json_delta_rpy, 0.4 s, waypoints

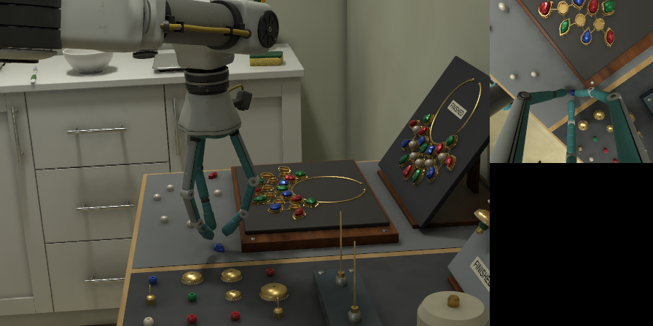R 498 -151 33, 0 0 -100, 43 -91 0, 18, tips 0 -17 199, 12 7 199, -13 8 199. Base. Camera 569 -1212 489, -2 95 -32, 100 1 -4

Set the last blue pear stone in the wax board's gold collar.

{"arm": {"position": {"x": -0.2, "y": -0.8, "z": -1.5}, "rotation": {"roll": 0.1, "pitch": 0.0, "yaw": 0.6}, "grip": 0.12, "thumb": {"thumb_x": 0.0, "thumb_y": 0.9, "thumb_z": 0.5}, "index": {"index_x": 0.4, "index_y": 0.2, "index_z": 0.1}, "middle": {"middle_x": 0.2, "middle_y": -0.1, "middle_z": 0.0}}, "base": {"forward": -0.1, "left": 0.3, "turn_left": 0.0}}
